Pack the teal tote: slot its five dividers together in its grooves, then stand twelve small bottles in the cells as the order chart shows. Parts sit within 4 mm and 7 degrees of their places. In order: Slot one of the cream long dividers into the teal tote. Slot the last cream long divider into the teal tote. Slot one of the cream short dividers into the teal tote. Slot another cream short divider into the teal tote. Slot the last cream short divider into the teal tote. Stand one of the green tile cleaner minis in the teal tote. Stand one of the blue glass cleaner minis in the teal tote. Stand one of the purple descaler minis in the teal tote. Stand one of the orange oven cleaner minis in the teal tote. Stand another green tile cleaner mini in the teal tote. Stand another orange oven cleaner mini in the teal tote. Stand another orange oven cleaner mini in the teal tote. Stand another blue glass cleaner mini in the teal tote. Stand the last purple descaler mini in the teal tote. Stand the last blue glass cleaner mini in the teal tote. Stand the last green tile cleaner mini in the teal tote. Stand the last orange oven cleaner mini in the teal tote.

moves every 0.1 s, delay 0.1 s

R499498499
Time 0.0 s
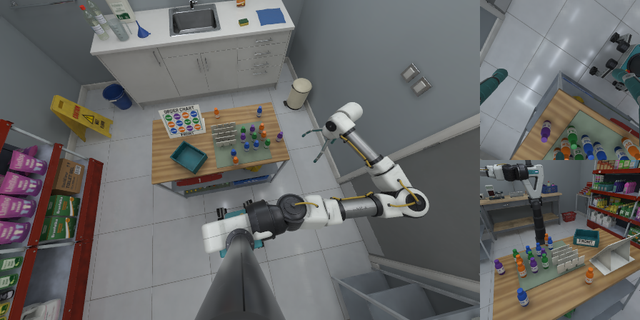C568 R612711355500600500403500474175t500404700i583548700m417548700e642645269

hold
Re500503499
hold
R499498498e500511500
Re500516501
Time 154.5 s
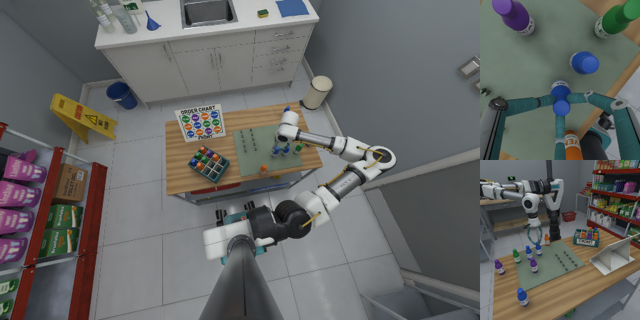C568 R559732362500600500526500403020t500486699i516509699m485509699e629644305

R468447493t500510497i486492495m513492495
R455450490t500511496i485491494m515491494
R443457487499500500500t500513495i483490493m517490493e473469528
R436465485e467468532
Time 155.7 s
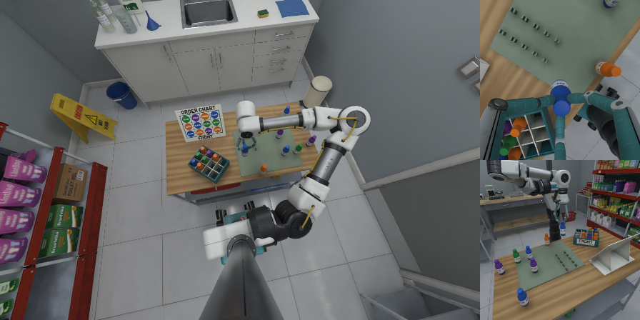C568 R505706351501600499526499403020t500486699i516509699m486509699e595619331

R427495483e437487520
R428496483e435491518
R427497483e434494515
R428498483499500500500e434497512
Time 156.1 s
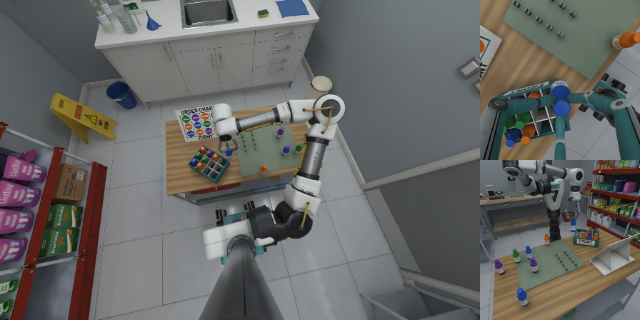C568 R480705345501600498526498403020t500486699i516509699m486509699e568613339

R433500484e438499508
R440501486e445501505
R455505489e459503503
R469507492
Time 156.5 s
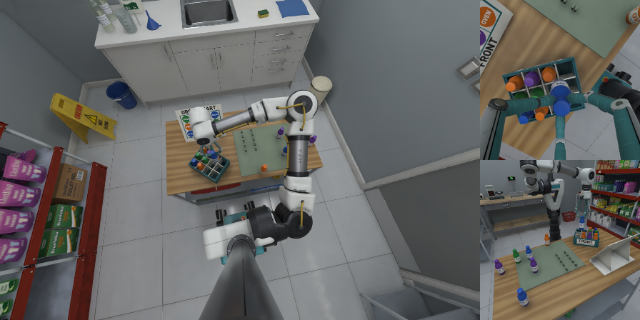C568 R462705341502600497526497403020t500486699i516509699m486509699e552613341

R483507495
hold
hold
Ri482491493
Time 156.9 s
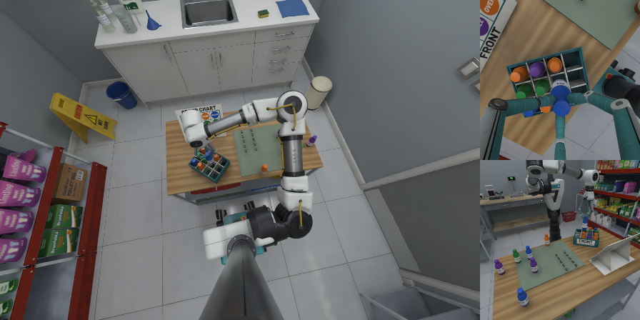C568 R457707339501600497526497403020t500486699i516509699m486509699e545614341

hold
hold
R500507499
R500516499499500501500
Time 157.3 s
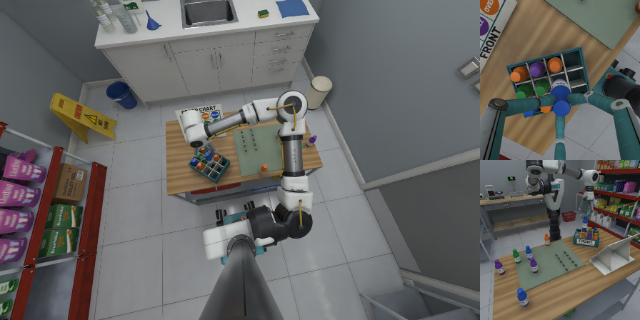C568 R456708339501600497526497403020t500486699i515510699m485509699e545614341

R500532499
R499544500e496522509
R499552499e492524509
R499552499
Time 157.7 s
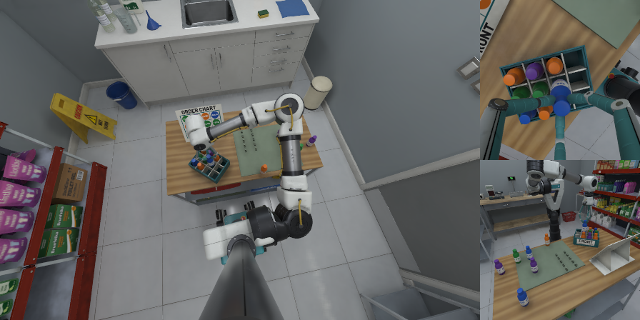C568 R456720340500600496525496403020t500486699i515510699m485509699e544620344

R499546498
R499538498
R499528499
R499520498
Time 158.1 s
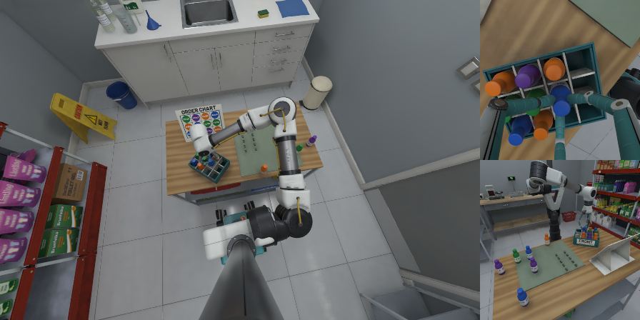C568 R456734339500600496526496403020t500486699i515510699m485509699e541628346

R500511499
R500505499t500511497i483489493m518491493
hold
hold
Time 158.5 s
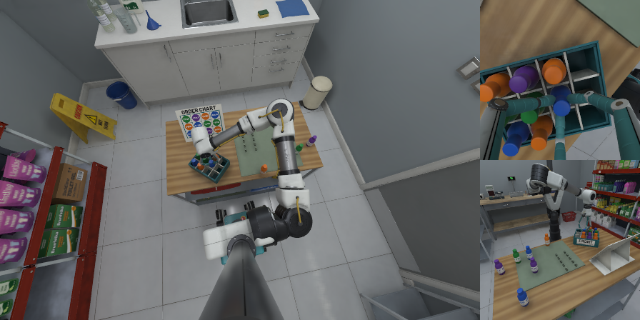C568 R456738339500600496526496403020t500485699i516509699m486509699e541630347

hold
R499500499t500506498i491495497m509495497
R499501499t500501500i499500500m500500501
Rt500499500i501501500m499501500
Rt500498500i501501500m499501500
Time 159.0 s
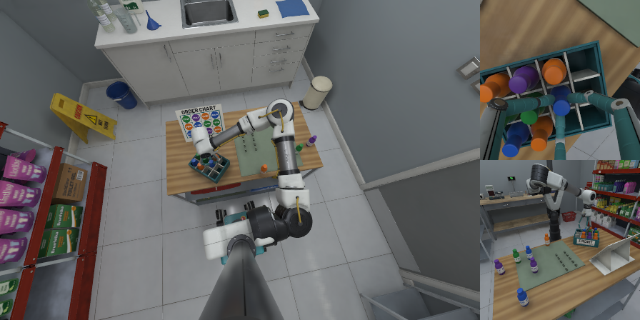C568 R456738339500600496526496403022t500485699i517510699m485509700e541630347

Rt500498500i502500500m499501499
R500496499t500497500i502501500m498501500
R500485499t500491500i507504500m493504500e502489497
R504473501t500491500
R519469508t500493500i504502500m495502500
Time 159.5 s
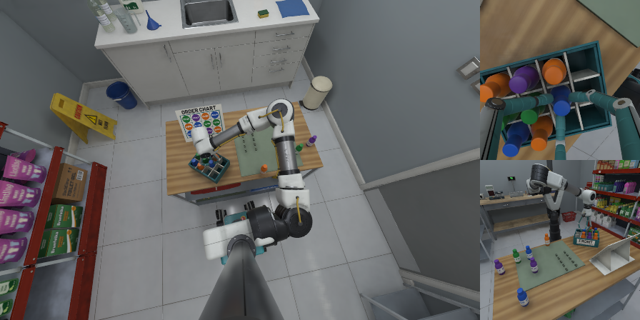C568 R456736339500600496526496403035t500477699i522513700m480512700e542627346

R537472517
R552482526e554491496
R560490530
R563496531501501499500
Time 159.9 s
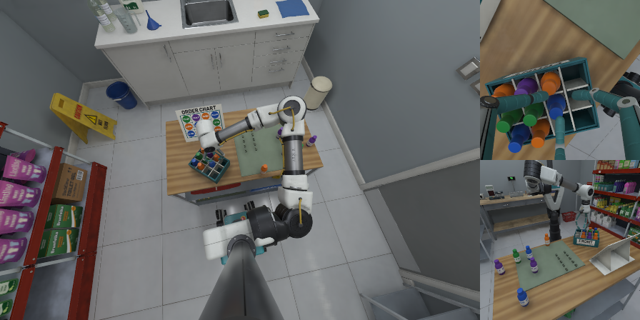C568 R468728346500600496526496403041t500473699i524514700m477513700e557624345

R564499530
R564499531e559504488
R564499531e557506486
R564499532e553506484
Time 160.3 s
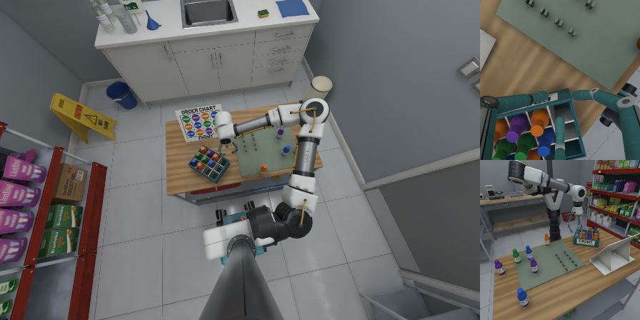C568 R488727356500600497525497403041t500473699i524514700m477513700e576625342

R564500531501501499500e552508482
R564500531e551510480
R564499531e547512480
R564499532501501500500e544512479
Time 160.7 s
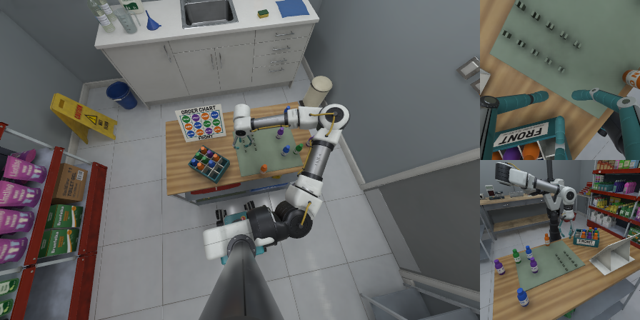C568 R509728367500600497524497403041t500473699i524514700m477513700e592628336

R563499532e540512479
R564500531e536511479
R564500531502501499500e533510479
R564501531
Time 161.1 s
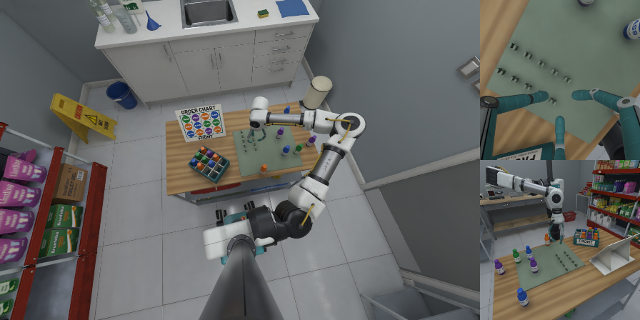C568 R527728377499600498523498403041t500473699i524514700m477513700e602630331

R563500531
R564501531
R564501531e518511487
R562502530e514508489
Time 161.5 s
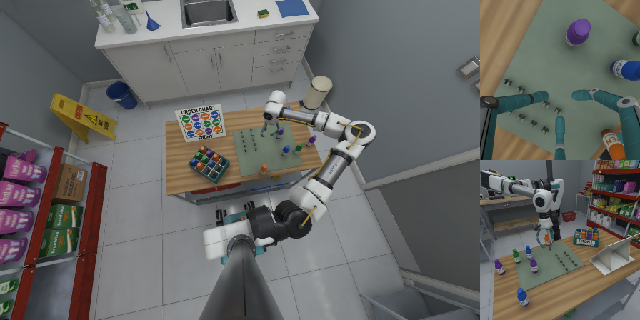C568 R550728389500600499523499403041t500473699i524514700m477513700e612635324

R558503528
R547504523
R535505517501501499500e507517497
R520503509
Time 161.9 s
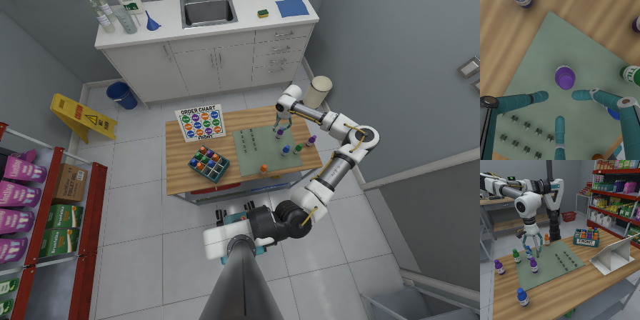C568 R567730399500600499523499403041t500473699i524514700m477513700e615638322

R509501504
R502499500501500500500
hold
hold
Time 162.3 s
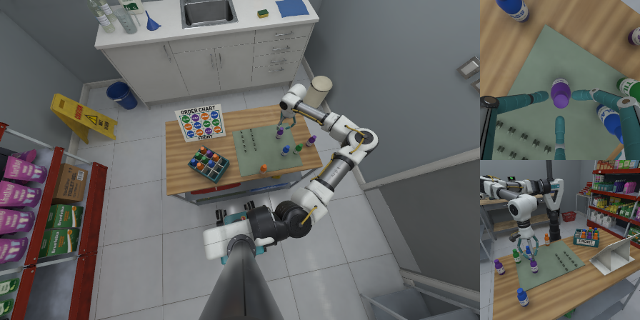C568 R571731401500600500522500402041t500473699i524514700m477513700e615640322

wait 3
R499498499
hold
hold
R499507498t500505500i495498500m505497500
R499516498
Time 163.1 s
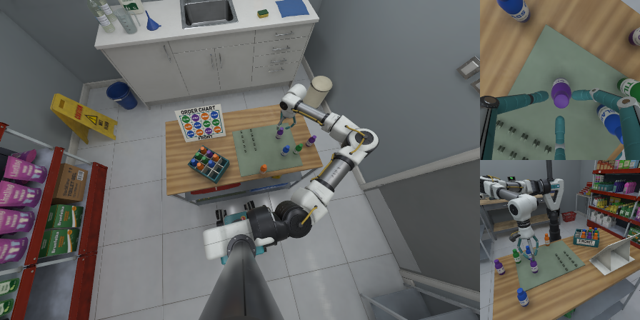C568 R571731401500600500522500402041t500473699i524514700m477513700e616641321

R499519498t500505500i496498500
R499514499t500505500i496497500m505497500
R499508498t500505500i496497500m505497500
Rt500505500i496497500
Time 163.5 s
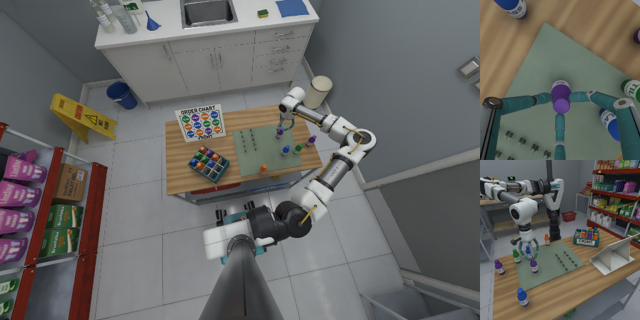C568 R571737401500600500522500402027t500480699i518511700m483510700e615643322

Rt500505500i499500500m501500500
Rt500505500
R500499499t500503499i494497498m506497498
Rt500507497i487492495m513492495
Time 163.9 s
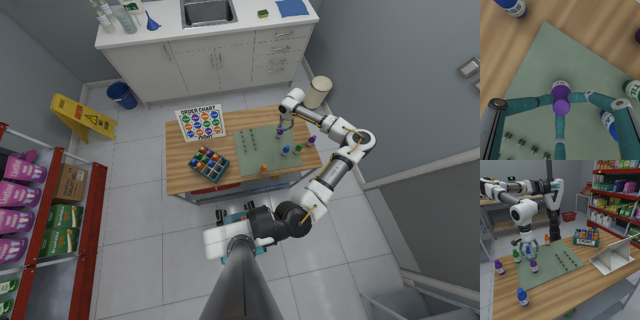C568 R571737401500600500522500402023t500485700i517510700m484509700e615643322

R500498499t500511495i481488492m520488492
R499496499t500513495i481489493
R499488498t500512496i482490494m518490493
R497478498m518491493
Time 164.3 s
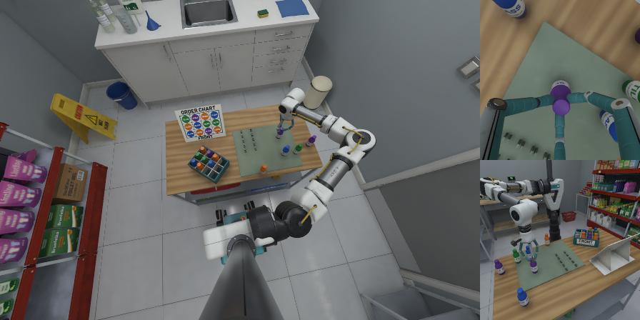C568 R571737401500600500522500402020t500485699i516509699m486508699e615643322

R491463494e500488498
R483452489e500483496
R470449482e498482498
R459452475e496481499
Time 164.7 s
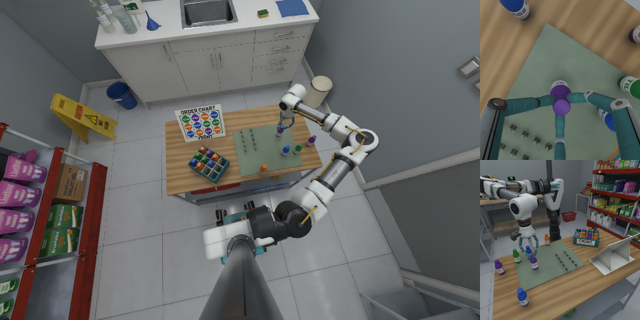C568 R569728399500600500522500402020t500485699i516509699m486508699e616640321

R449459470
R443465467499500500500
R440472465
R439477464e483485511
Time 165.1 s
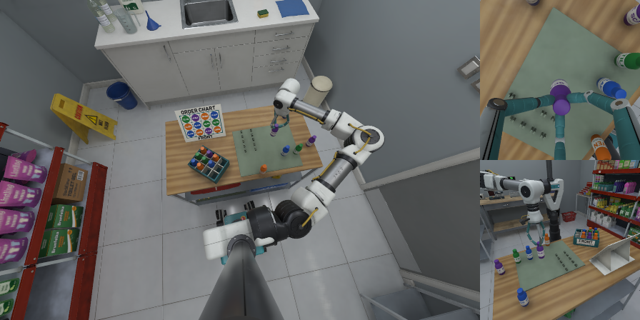C568 R555714391500600500522500402020t500485699i516509699m486508699e614633321

R438481463499500500500e480483512
R437484462e477481513
R436486462499500500500e474482515
R436488463e471483516
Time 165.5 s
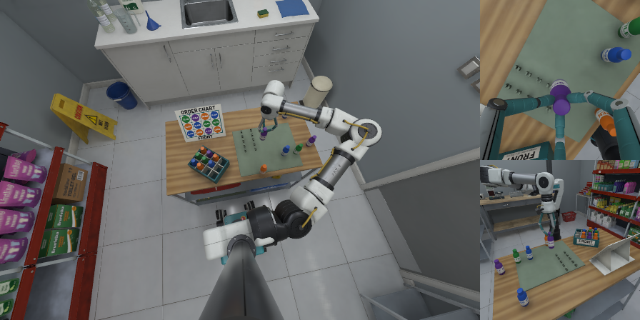C568 R535708379500600500522500402020t500485699i516509699m486508699e608627325

R436490463e468484517
R436492462e465484517
R436493462i481490493e461484517
R436494462499500500500e458485517
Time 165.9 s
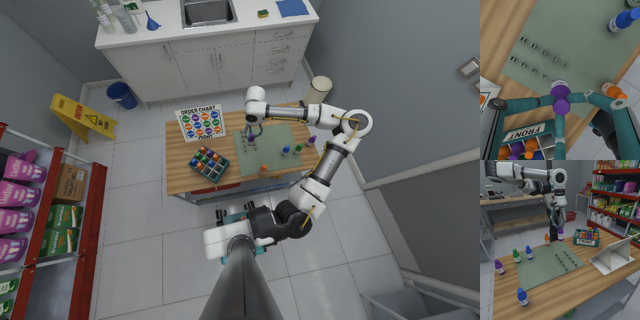C568 R515705368501600499522499402020t500485699i516509699m486508699e597621330

R436495462e455486516
R435495462e452486515
R436496462e450487513
R435496462499500501500e447488512
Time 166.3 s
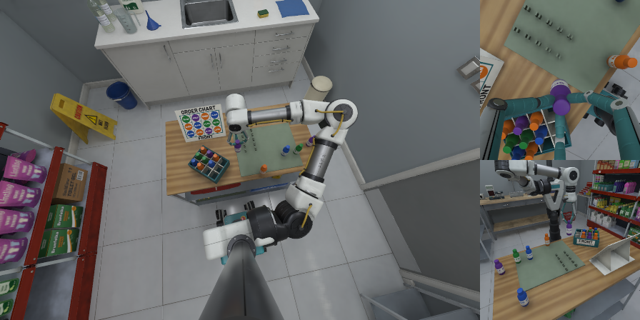C568 R492703354501600499522498402020t500485699i516509699m486508699e577614336

R436498462e445490510
R435498462e443492508
R436499462e441493505
R437499462e441494502
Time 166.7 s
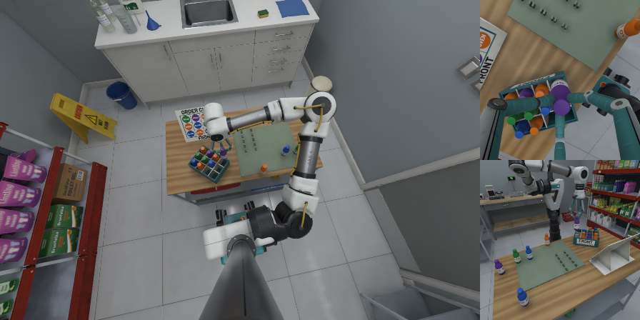C568 R472703342501600498522498402020t500485699i516509699m486508699e558611339

R441501465e444497500
R448504468499500500500e449500499
R462509477
R475512485
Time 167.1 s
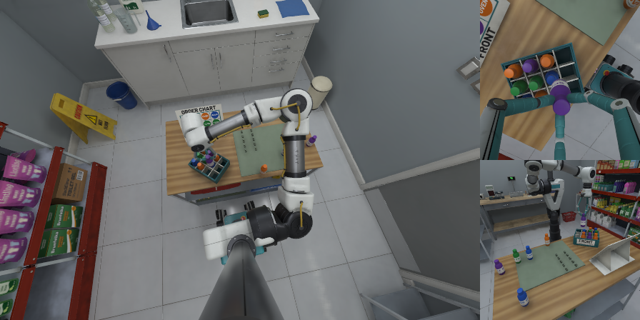C568 R454704331501600497522497403020t500485699i516509699m486508699e541610339

R487510492500500501500
Ri481491493m519492493
hold
hold
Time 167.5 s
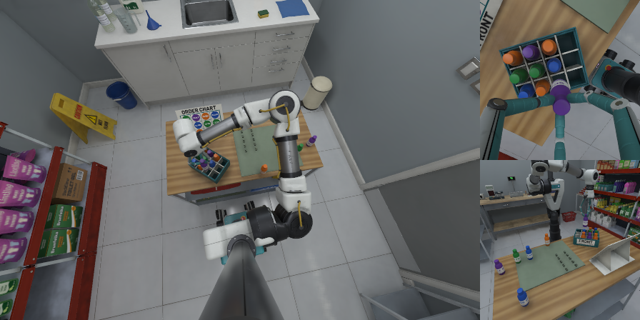C568 R450707329501600497522497403020t500485699i516509699m486508699e538611339

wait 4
R500499498
hold
hold
R499499499
hold
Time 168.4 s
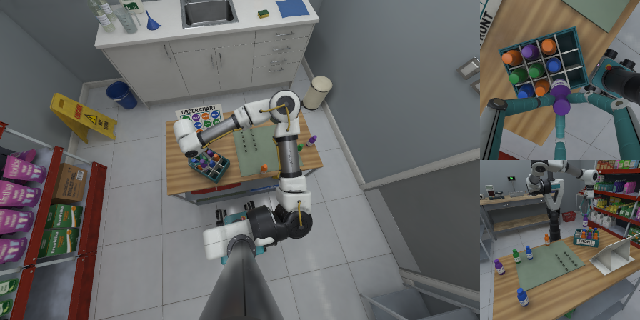C568 R450707329500600497522497403020t500485698i516509699m486508699e538611339

hold
R499507498
R498517498501500499500
R498533498e489514505
R497546498501500499500e486520507
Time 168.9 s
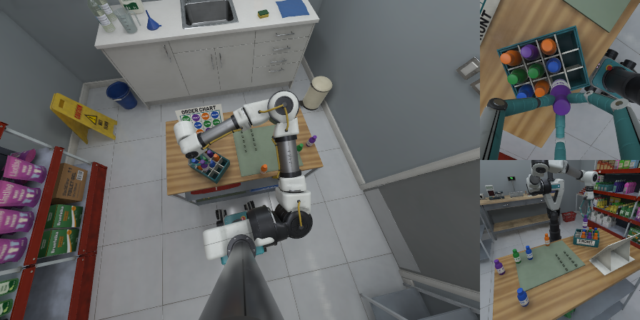C568 R450712329501600498522497403020t500485698i516509699m486508699e536613340

R498552498e485524508
R499553498e487527509
R499547498e490525508
R500539498e492523507
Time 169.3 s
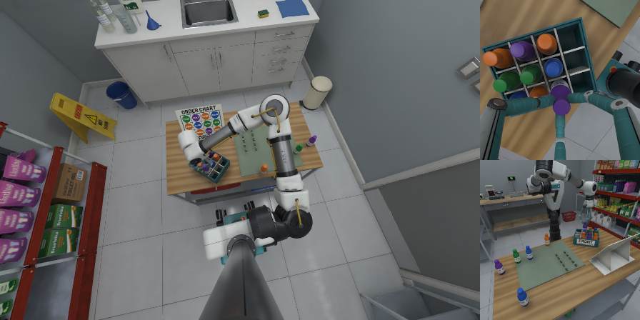C568 R450729328502600498522497402020t500485698i516509699m486508699e532621342

R500529498e495517505
R500520498e495512503
R500511499
R499505499
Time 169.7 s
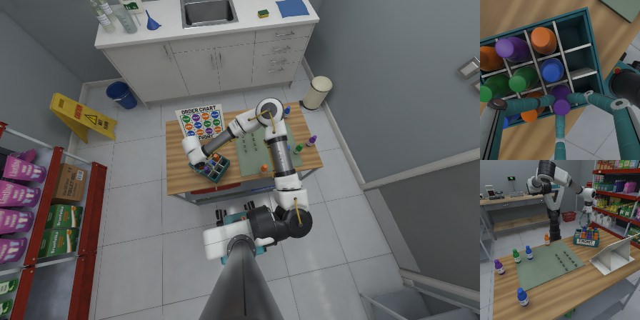C568 R450737328502600498522498402020t500485698i516509699m486508699e530625344

hold
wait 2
R500500499t500508498i485493495m514493495
Rt500503499i495498498m505498498
R500501499t500499500i501500500m499500500
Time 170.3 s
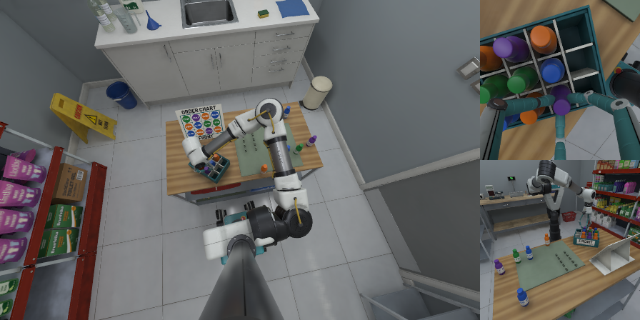C568 R450738328501600498522498402020t500485699i516509699m486508699e530625344

R499500499500500499500t500499500i501501500m499501500
Rt500498500i502501500m499501500
R499497498t500498500i502501500m498501500
R501485499t500494500i505503500m495503500
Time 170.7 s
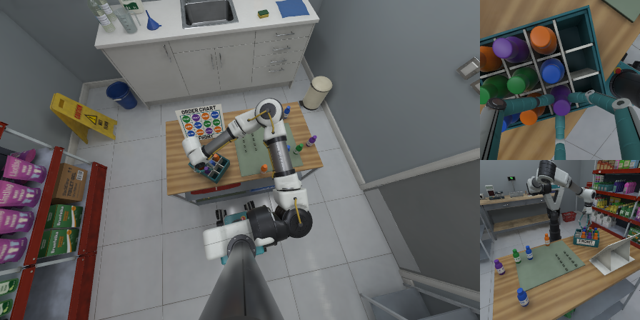C568 R450738328502600498522497402024t500483699i518510699m484509699e530626344

R505472500t500491500i506503500m493504500
R522467505i504502500m494503500e530480498
R541471510t500495501e548480499
R558481516e563485500
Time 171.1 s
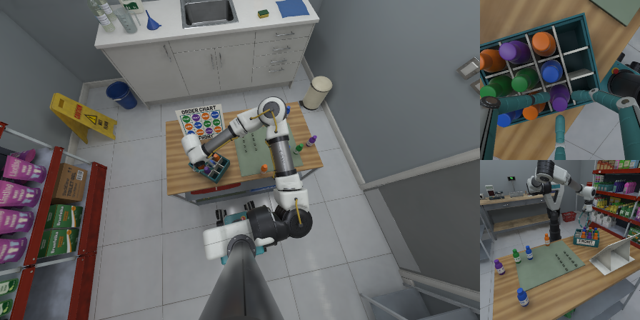C568 R452732329502600498522498402039t500475699i524513699m478513699e534622343

R567490518500501500500e569492499
R571496518e573498497
R571498518e574500493
R571500518e574503489
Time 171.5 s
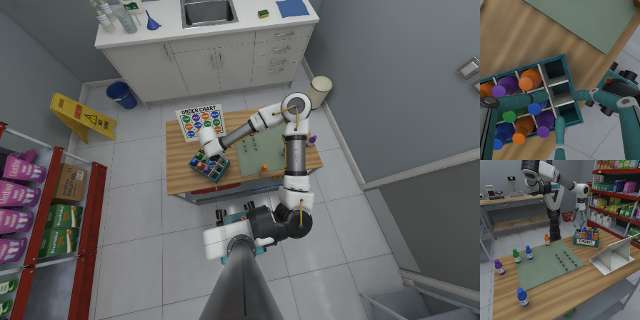C568 R474727336501600498521498402041t500473700i524513699m477513699e561618343

R571499518501500500500e574505484
R571500518501501500500e574508480
R571499518e572511476
R571500518e571514472
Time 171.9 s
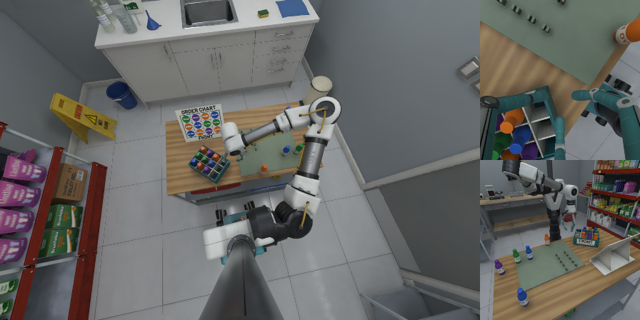C568 R497727342501600499521499402041t500473700i524513699m477513699e584620337

R570500518e569515468
R570500518e569525465
R571500518e567533462
R571500518501501499500e563537459
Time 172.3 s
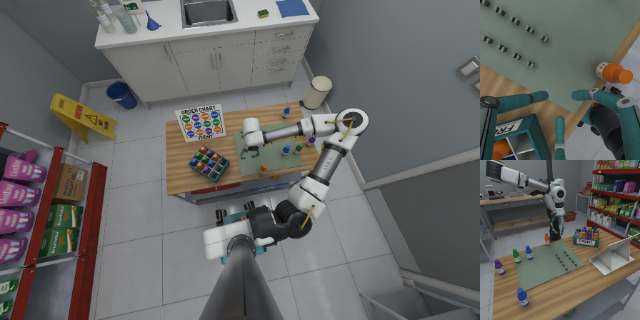C568 R517728348500600499521499402041t500473700i524513699m477513699e601624330

R572500519e559541456
R571500519501501500500
R572501519
R572502518
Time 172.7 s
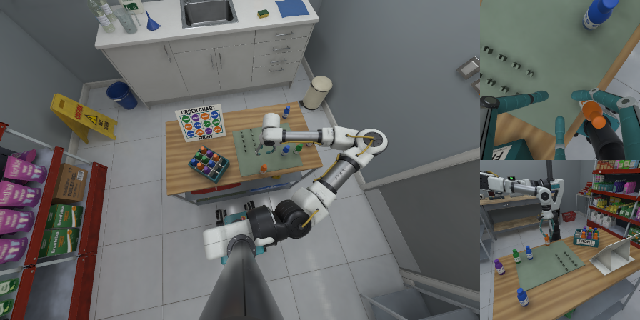C568 R542728356500600499520499402041t500473700i524513699m477513699e624639312

R571502518
R569502517501501499500
R565503517
R553504513
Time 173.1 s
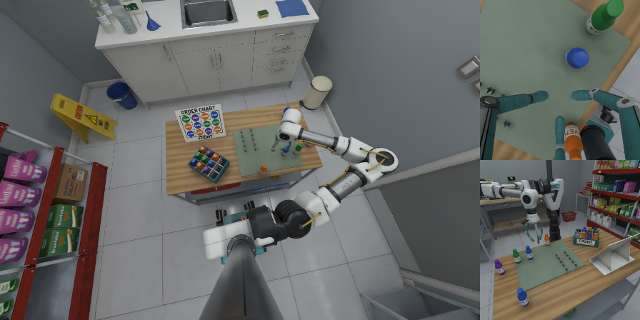C568 R565729363499600500519500402041t500473700i524513699m477513699e633648299

R539505510
R523504506
hold
hold
